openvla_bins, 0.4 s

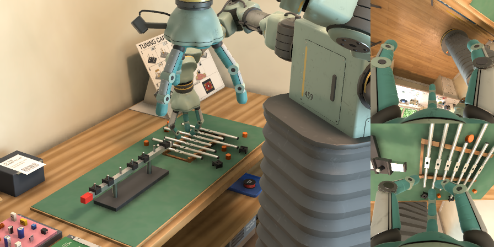R 9 21 1939, 9 84 53, 78 -39 49, 27, tips 0 -38 146, 12 7 147, -12 7 147. L 13 -51 1042, -1 92 40, -38 -37 85, 142, tips 0 82 147, 71 -41 147, -71 -41 147. Base. Camera 906, 1 -92 -40

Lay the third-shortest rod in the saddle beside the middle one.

128 149 138 130 93 100 50 128 128 128 128 128 128 128 128 128 128 128 128 128 128 128 255 128 128 128 128 128 128 128 128 128 128 128 128
